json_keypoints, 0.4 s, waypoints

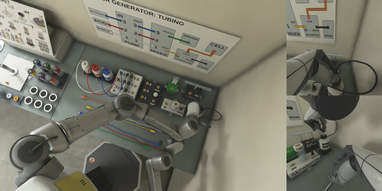R 563 -62 82, 31 47 -83, 84 -54 1, 14, tips 15 29 134, 16 72 136, 7 47 80, -11 43 71. L 774 -49 168, 47 -32 -82, -57 -82 -1, 0, tips 16 -38 135, 17 -61 136, 7 -49 68, -11 -47 60. Base. Camera 401 36 1231, 15 18 -97, 77 -64 0
{"right": {"points": [526.0, -117.9, 180.9, 548.9, -52.4, 81.5, 577.6, -71.0, 81.8], "thumb": [15.1, 29.3, 134.3], "index": [16.2, 72.1, 135.6], "middle": [7.2, 47.3, 80.2], "ring": [-10.7, 43.4, 71.2]}, "left": {"points": [717.9, -10.5, 267.0, 768.7, -57.2, 168.3, 780.2, -40.7, 168.4], "thumb": [16.5, -38.4, 134.9], "index": [17.2, -60.8, 136.1], "middle": [7.2, -48.5, 67.5], "ring": [-10.7, -46.9, 60.0]}, "base": [0.0, 0.0, 0.000]}

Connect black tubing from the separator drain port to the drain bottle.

{"right": {"points": [526.0, -118.0, 181.1, 548.8, -52.6, 81.6, 577.8, -71.2, 81.9], "thumb": [14.4, 29.3, 133.9], "index": [16.0, 72.1, 135.5], "middle": [7.1, 47.4, 80.4], "ring": [-10.7, 43.4, 71.3]}, "left": {"points": [716.8, -11.7, 264.8, 767.6, -58.3, 166.1, 779.1, -41.9, 166.3], "thumb": [18.5, -51.7, 130.8], "index": [19.2, -47.7, 131.0], "middle": [7.1, -48.5, 67.5], "ring": [-10.7, -47.0, 59.9]}}
